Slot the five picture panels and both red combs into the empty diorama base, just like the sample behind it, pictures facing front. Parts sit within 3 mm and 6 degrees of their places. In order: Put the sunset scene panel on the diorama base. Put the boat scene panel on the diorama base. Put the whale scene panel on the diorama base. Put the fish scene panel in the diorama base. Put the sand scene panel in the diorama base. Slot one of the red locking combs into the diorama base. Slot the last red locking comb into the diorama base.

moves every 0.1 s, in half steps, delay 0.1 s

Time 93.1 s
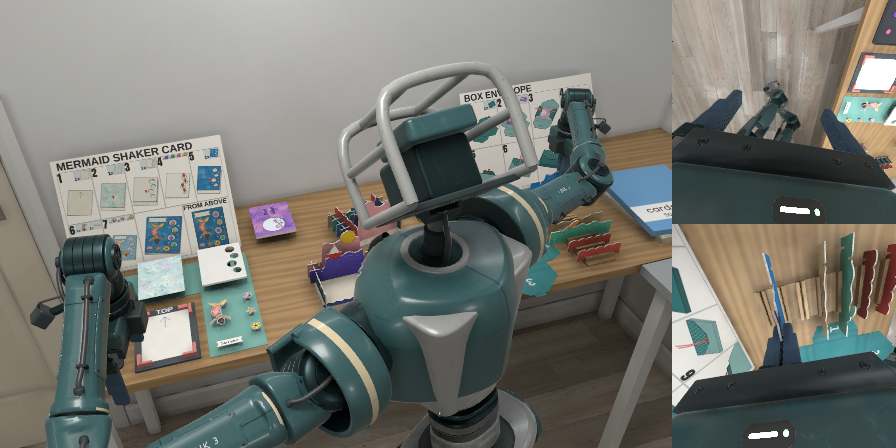C537 R636722590501600501527501404002e621678516 L412682399500600500490500599110e424660333

R491478496e505492497
R467470487
R442468472
R420474461
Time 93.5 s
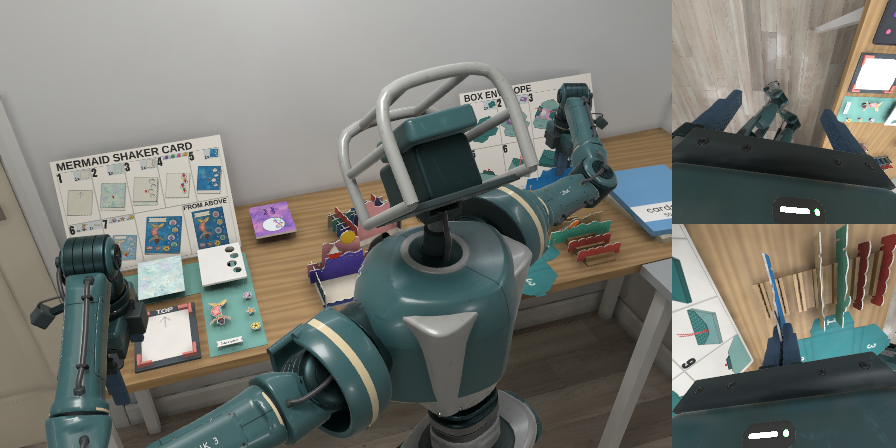C537 R629716587501600501527501404002e623680513 L412682399500600500490500599110e424660333

R407484455498498501500
R401490454
R400492452
R398492453e506504490
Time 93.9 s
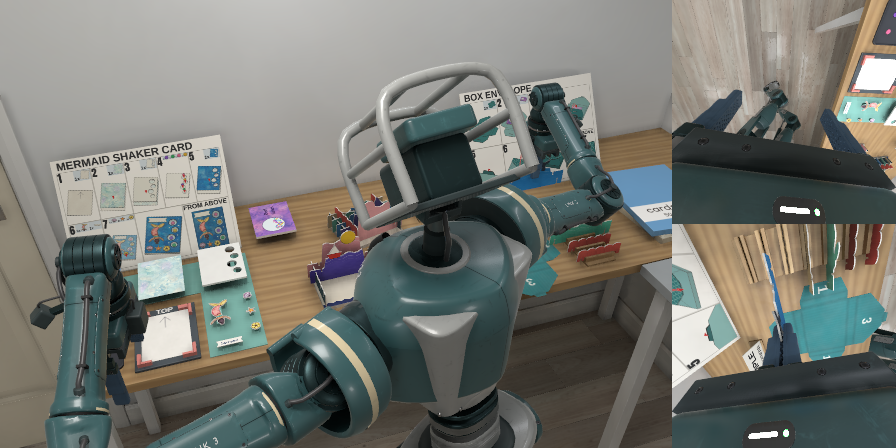C537 R608714576501600502528501404002e625687508 L412682399500600500490500599110e424660333

R398492453e508488493
R398492453
R398492453
R398490456498498501500
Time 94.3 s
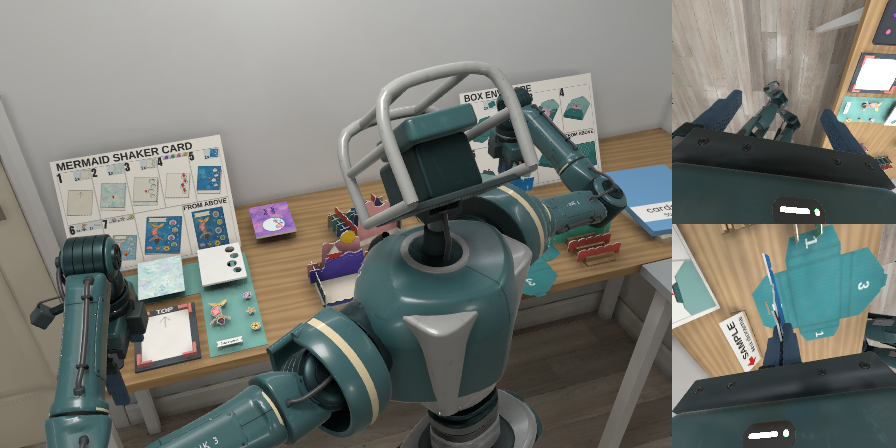C537 R586712566501600501528501404002e625686508 L412682399500600500490500599110e424660333

R399490455
R397490454
R397492454
R397492454
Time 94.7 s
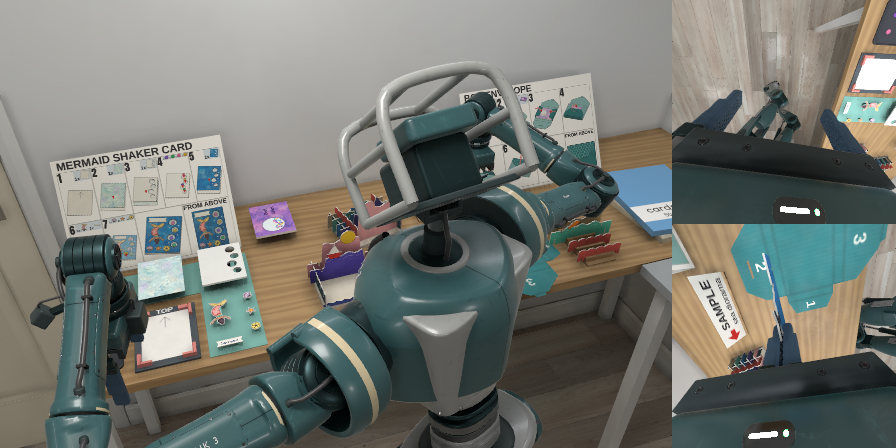C537 R565710556501600501529501404002e622681515 L412682399500600500490500599110e424660333

R396490452
R396490452
R397490454
R397490454
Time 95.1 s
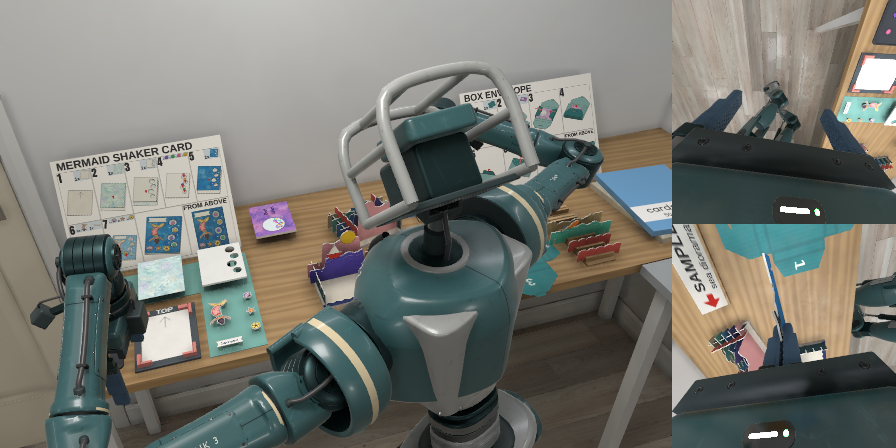C537 R542708545501600501529500404002e613666525 L412682399500600500490500599110e424660333

R396490452e428418544
R396490452501498502500e419424540
R396490452e405428535
R396490452e402432527
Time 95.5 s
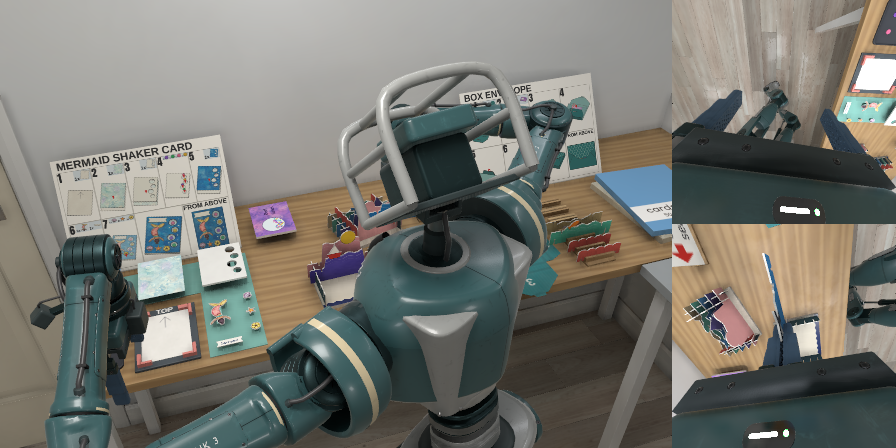C537 R521706534501600501530501405002e595649534 L412682399500600500490500599110e424660333

R396492452
R397500454
R403514457
R429550470499500503500
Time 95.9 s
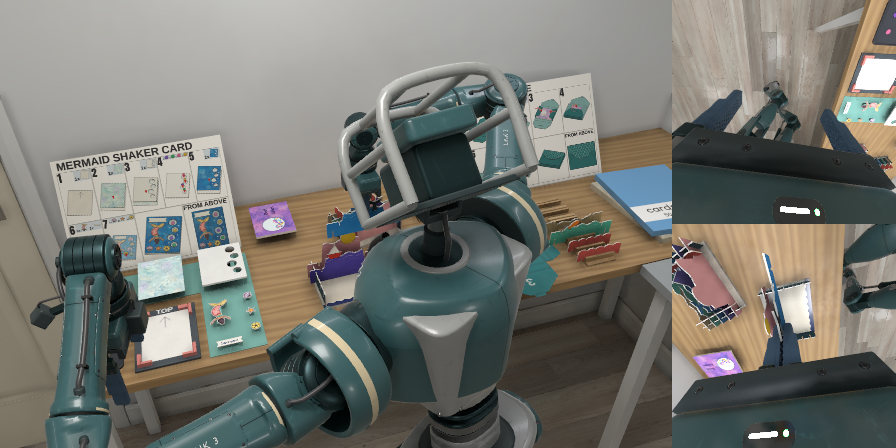C537 R499706524501600501530500405002e572638536 L412682399500600500490500599110e424660333

R459584482e437496502
R484596496e455506503
R494588501e470520508
R498564501
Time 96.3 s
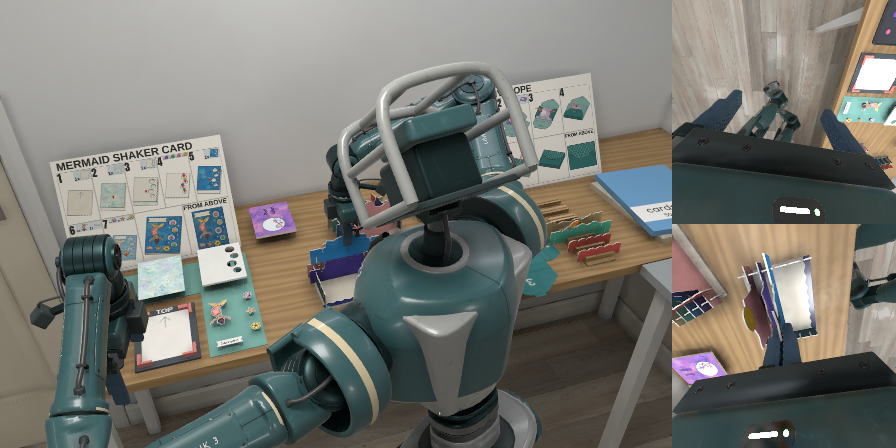C537 R494725522500600500530500405002e561640538 L412682399500600500490500599110e424660333

R501538502
R501518502
hold
hold
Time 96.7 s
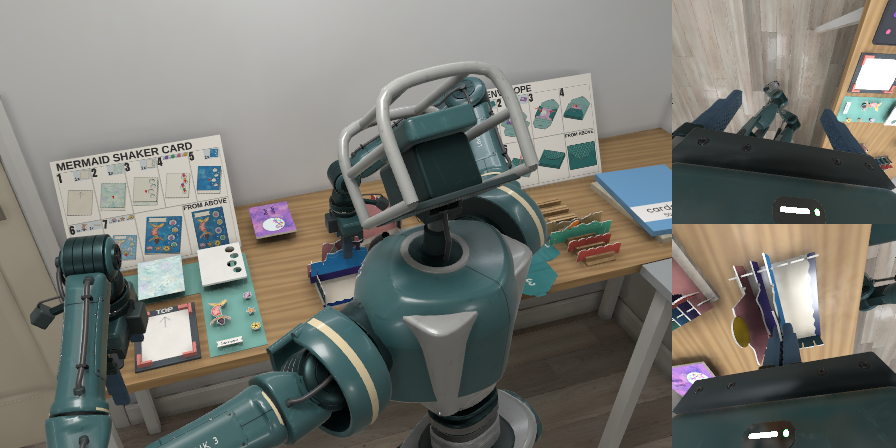C537 R494730522500600500530500405002e559642538 L412682399500600500490500599110e424660333

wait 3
R500504500
R500506500
R500506500
R501506502
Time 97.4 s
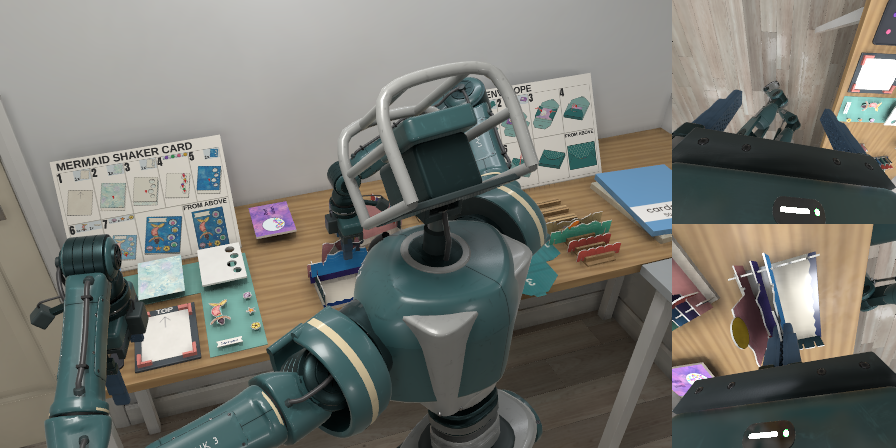C537 R494731522500600500530500405002e559642538 L412682399500600500490500599110e424660333

R501508502
R500510500
R500510500
R500510500
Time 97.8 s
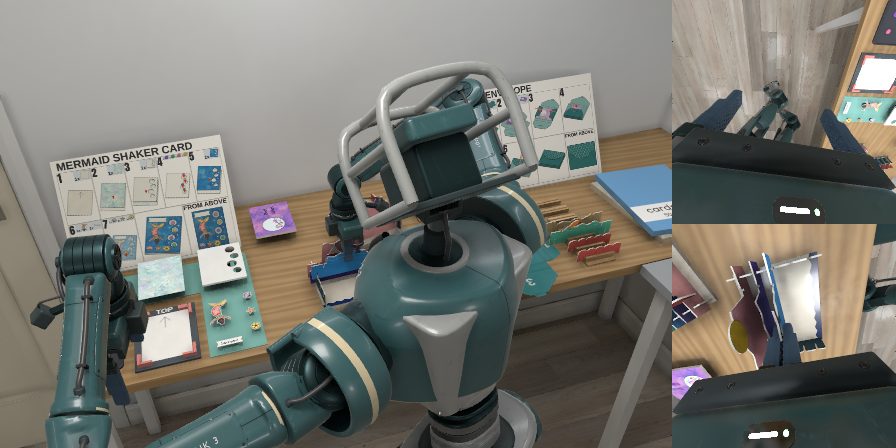C537 R494733522500600500530500405002e558643539 L412682399500600500490500599110e424660333

R500510500
R500510500
R500510500
R500510500
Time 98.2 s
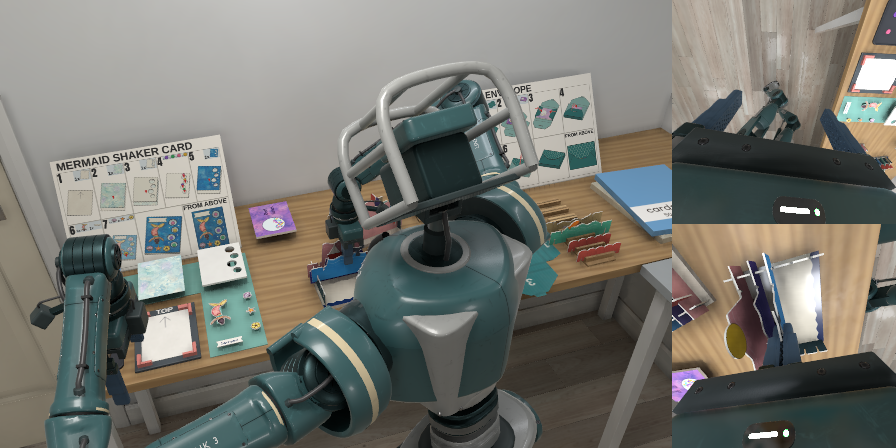C537 R494735522500600500530500405002e558644539 L412682399500600500490500599110e424660333

R500510500
R500510500
R500510500
R500510500
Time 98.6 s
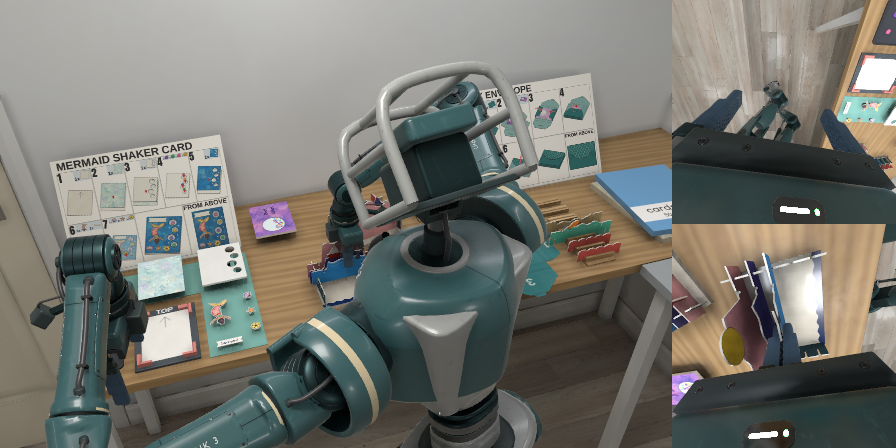C537 R494737522500600500530500405002e557645539 L412682399500600500490500599110e424660333

R500510500
R500510500
R500510500
R500510500
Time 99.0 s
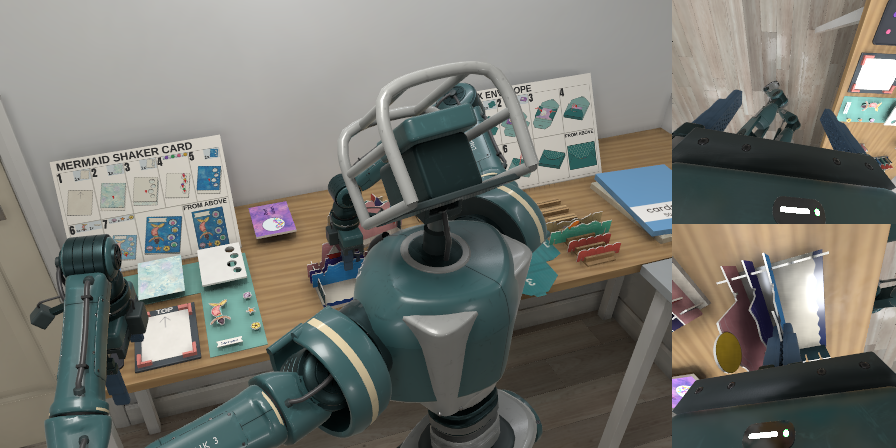C537 R494740522500600500530500405002e556646539 L412682399500600500490500599110e424660333

R500510500
R500508500
hold
hold
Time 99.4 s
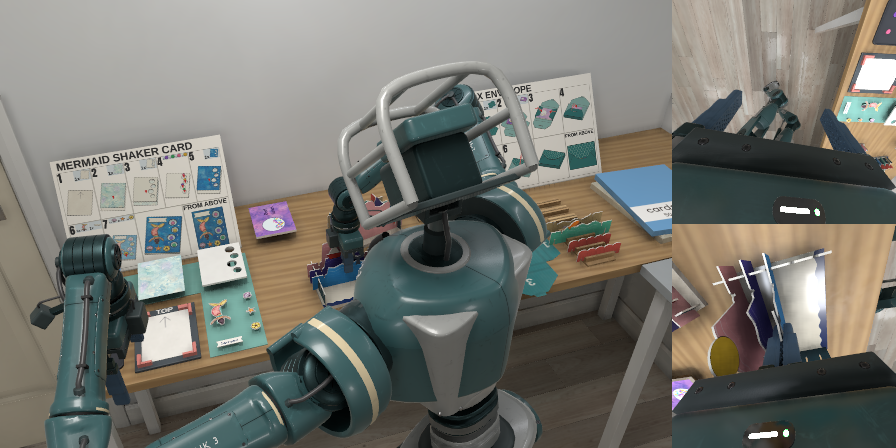C537 R494741522500600500530500405002e556646539 L412682399500600500490500599110e424660333

R500502500500500500510
R500502500500500500507
hold
hold
R500492500
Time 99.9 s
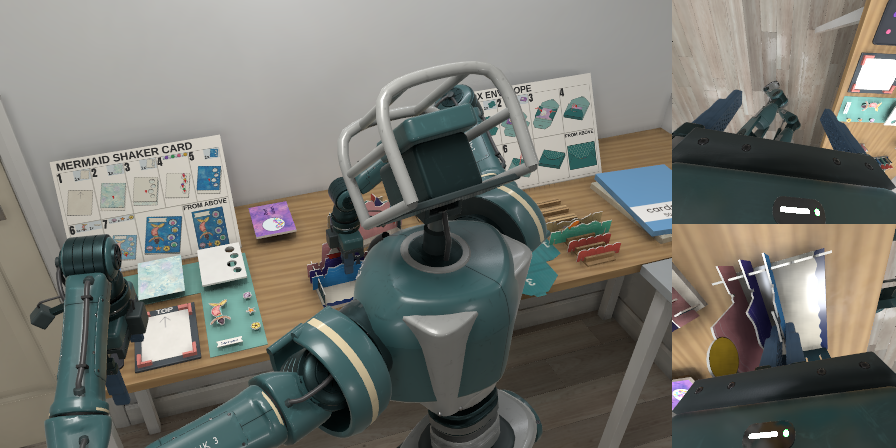C537 R494741522500600500530500405007e555646539 L412682399500600500490500599110e424660333

R500480500
R500460500
R500434500
R503412501e536466490
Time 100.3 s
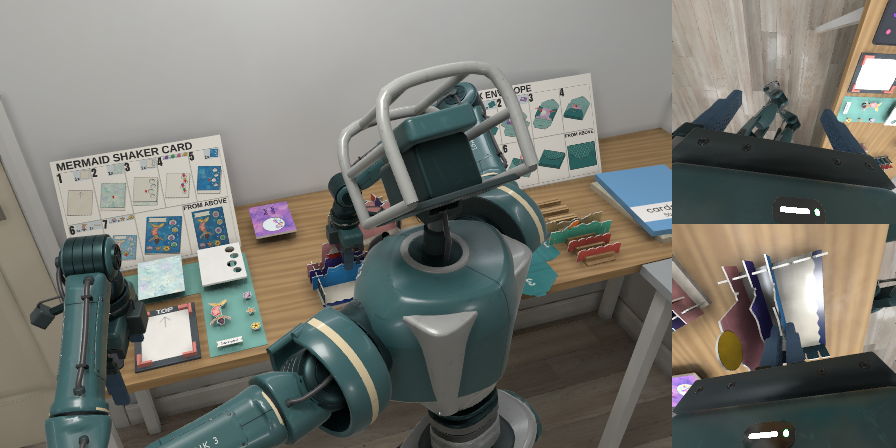C537 R494735522500600500530500405007e559642538 L412682399500600500490500599110e424660333

R510400501e542468489
R534414506500500500513e561478490
R570446517e590498491
R597480527499500498500e611524491
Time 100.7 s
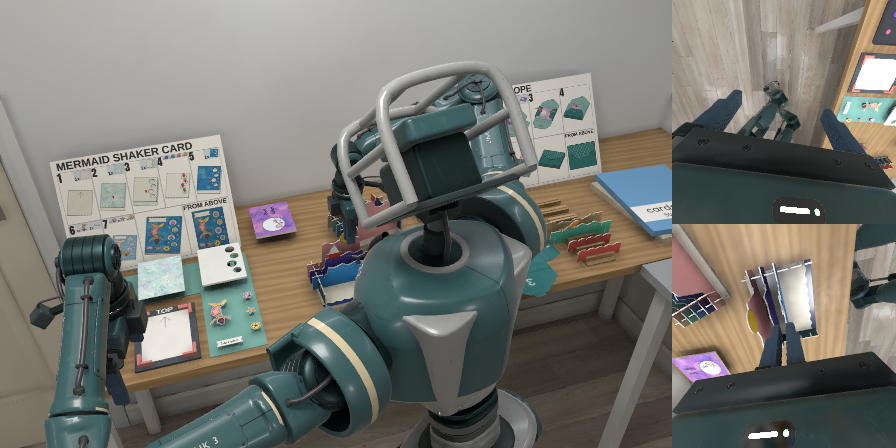C537 R499716523499600501530501405017e573638536 L411682399500600500490500599110e424660333

R607498528e617546487
R609508529
R609512529
R610512526501502497500
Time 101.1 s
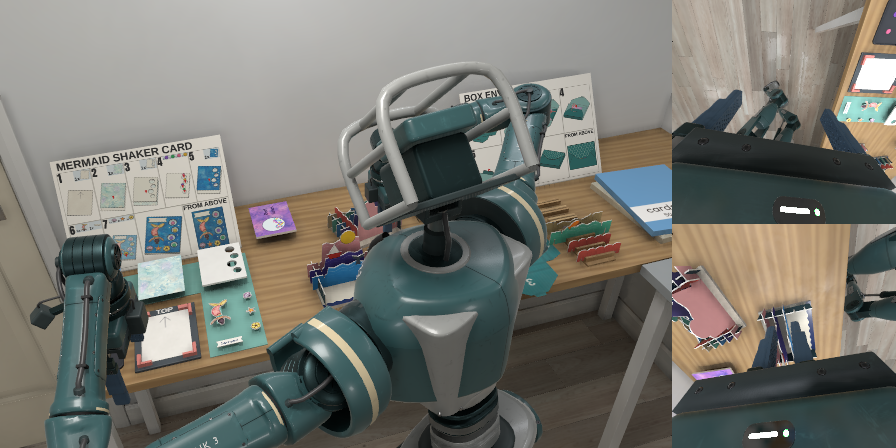C537 R522715529499600500530500405020e600652532 L412682399500600500490500599110e424660333

R610512526
R608512527499500498500
R608512527e561632425
R610512526e550602420
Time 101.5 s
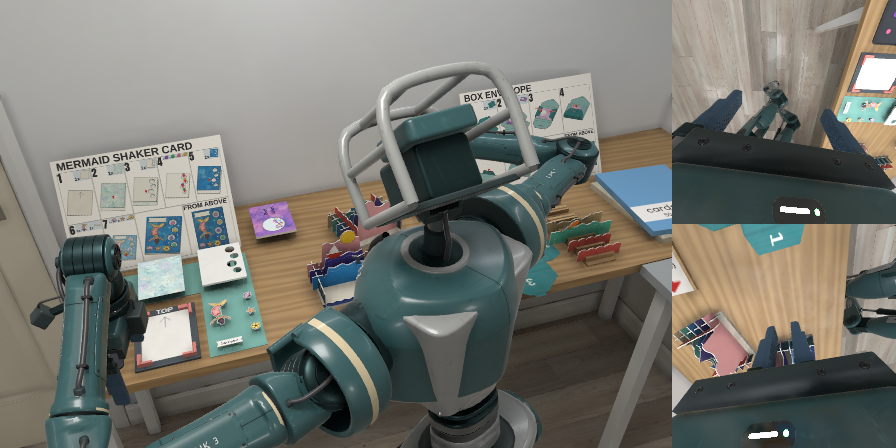C537 R545717535498600500530501405020e619681517 L412682399500600500490500599110e424660333

R610512526500502496500e545560423
R611512528e542536425
R611510528e532532428
R611510528e521532437
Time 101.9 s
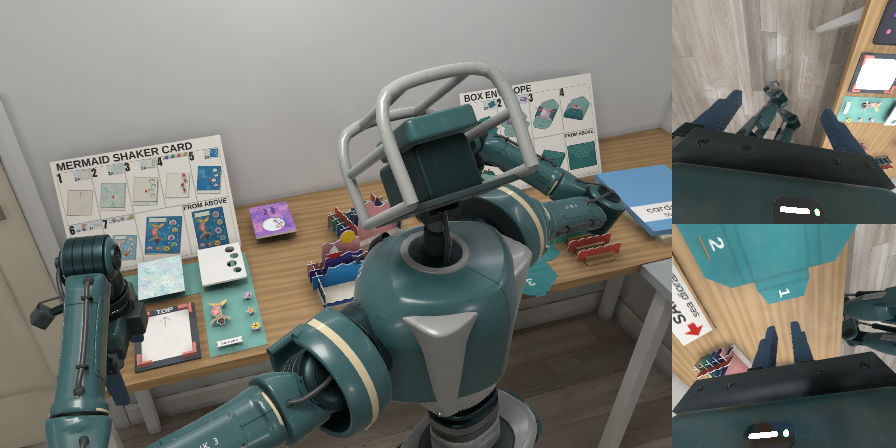C537 R569719541499600500529500404020e628693500 L412682399500600500490500599110e424660333

R608510527e518524443
R611510528e516514451
R611510528500502500500e512506461
R608510527
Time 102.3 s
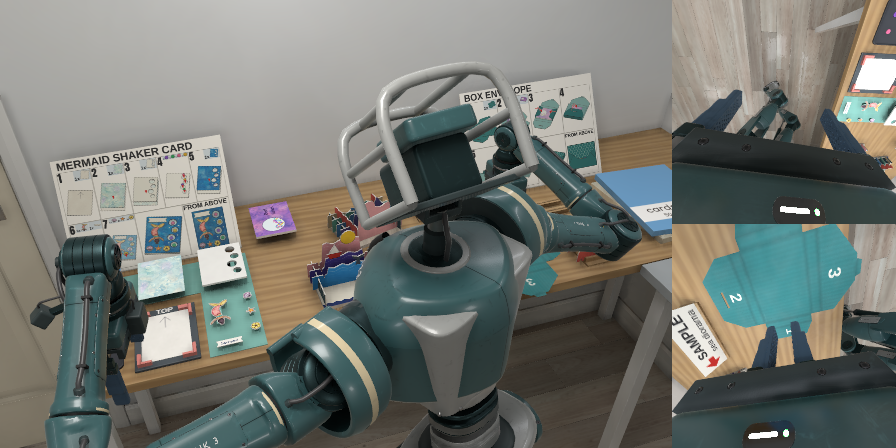C537 R592721547499600500529500404020e631697489 L412682399500600500490500599110e424660333

R609510529
R609508529
R608508527
R609510529
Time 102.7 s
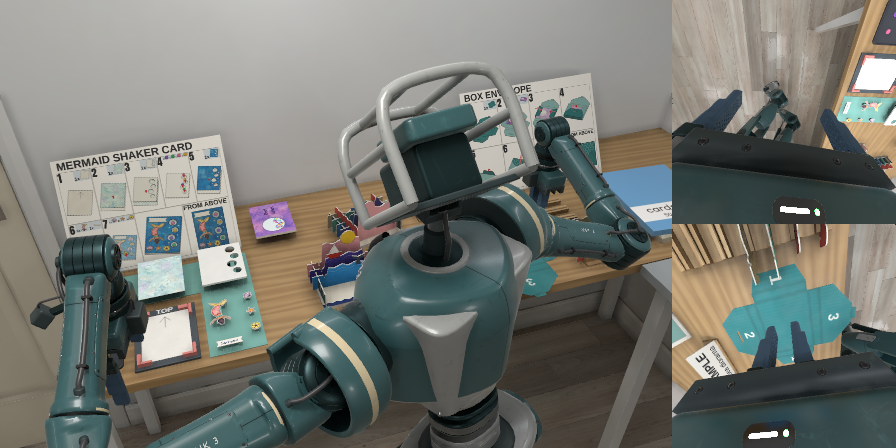C537 R615723553499600500529500404020e633696486 L412682399500600500490500599110e424660333

R608512530
R601516527
R589524522
R567530519
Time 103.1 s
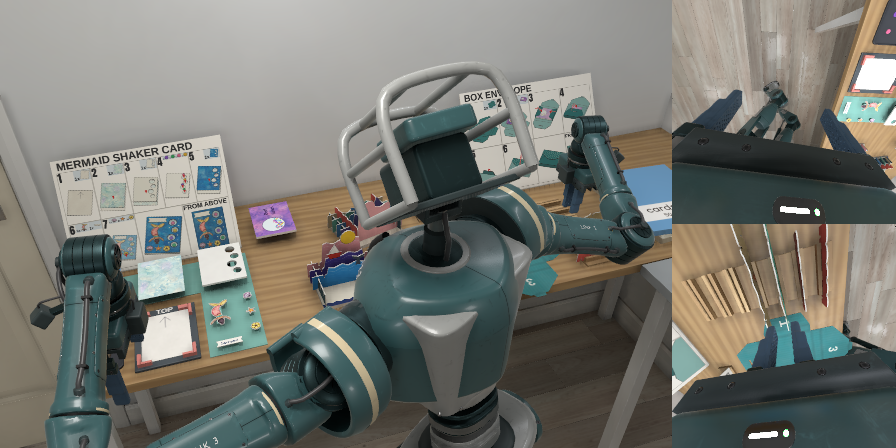C537 R637726559499600499529500404020e633692488 L412682399500600500490500599110e424660333

R537530511
R515520505
hold
hold
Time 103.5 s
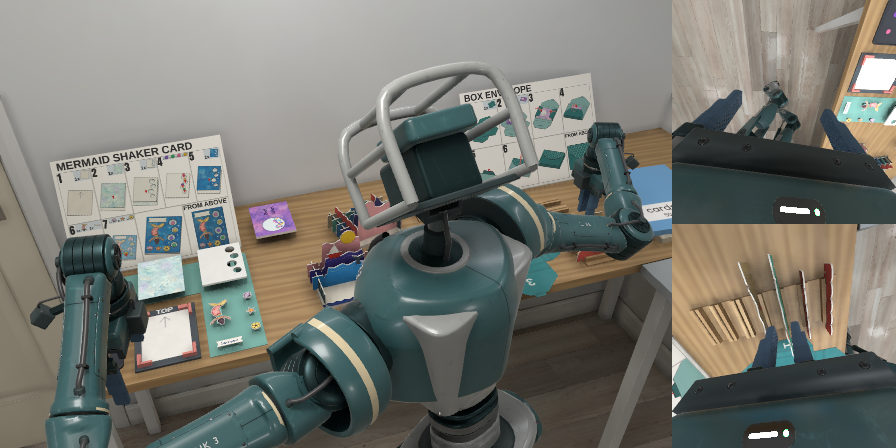C537 R644732561500600500529500404020e633692488 L412682399500600500490500599110e424660333

hold
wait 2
R500506500
R500516500
R500528500502502499500
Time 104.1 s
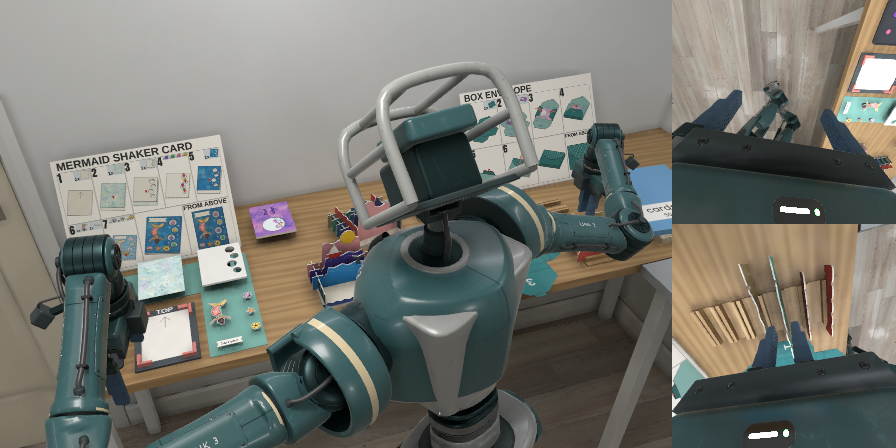C537 R644733561500600500529500404020e633693488 L412682399500600500490500599110e424660333

R500538500
R500542500
R500540500
R500532500
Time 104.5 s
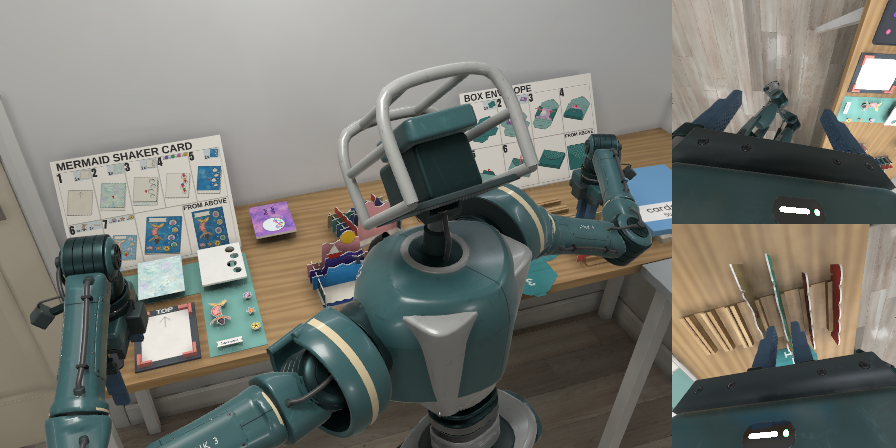C537 R644741561500600501528500404020e632696487 L412682399500600500490500599110e424660333

R501520502
hold
R500502500
R500500500502500499480
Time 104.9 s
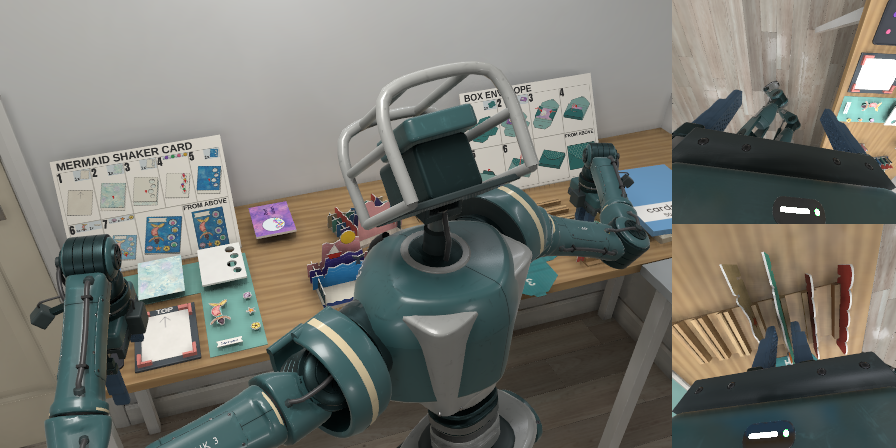C537 R644745561500600501528501404020e632697487 L412682399500600500490500599110e424660333

hold
hold
hold
hold
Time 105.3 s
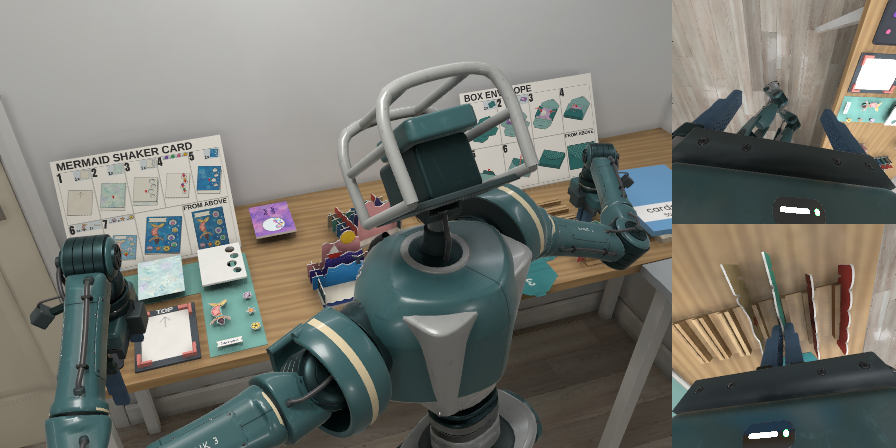C537 R645745561501600501528501404002e632697487 L412682399500600500490500599110e424660333

hold
R498498501
R498490501
R498478501
R498460501
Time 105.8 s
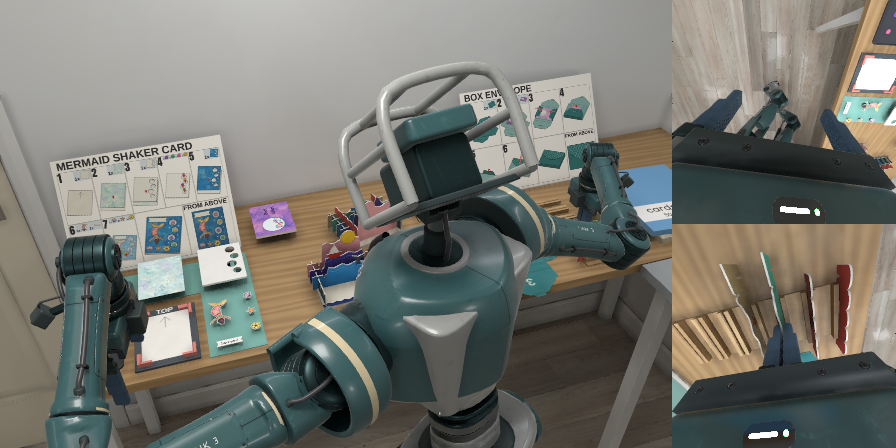C537 R644743561501600501528501404002e632696487 L412682399500600500490500599110e424660333

R498444501
R500436500
R500438500
R500454500
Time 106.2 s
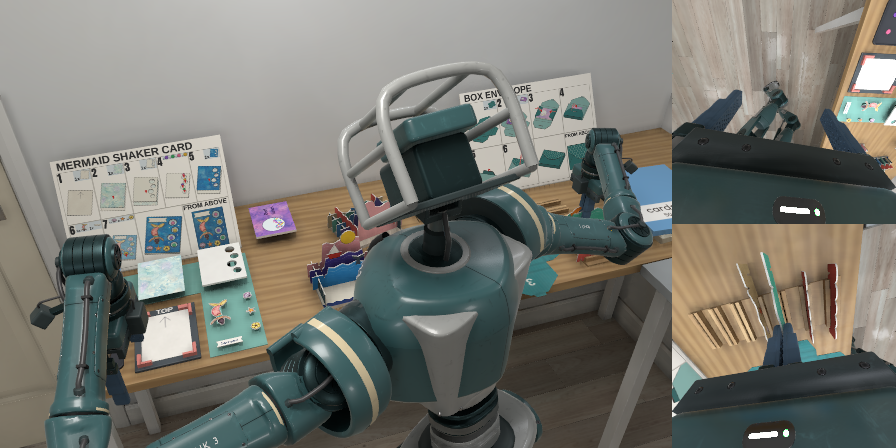C537 R644731561501600502528501404002e633692488 L412682399500600500490500599110e424660333

R500472500
R500486500
hold
hold
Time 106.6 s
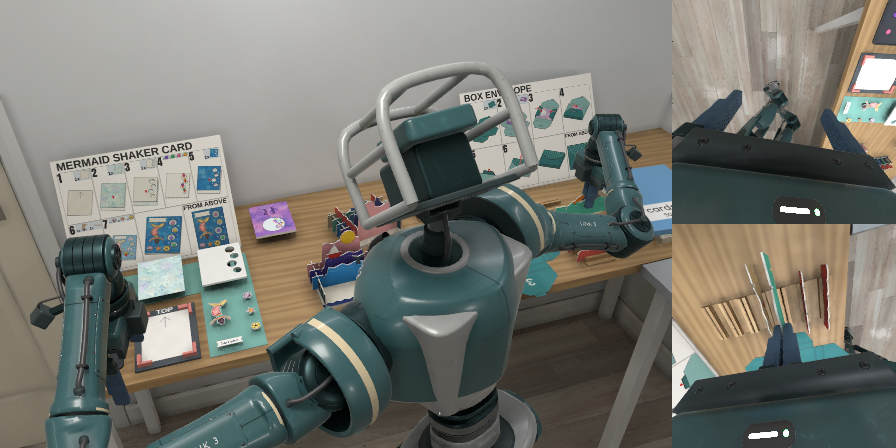C537 R644725561501600501528501404002e633691489 L412682399500600500490500599110e424660333

hold
R497490499
R490476499
R466468494
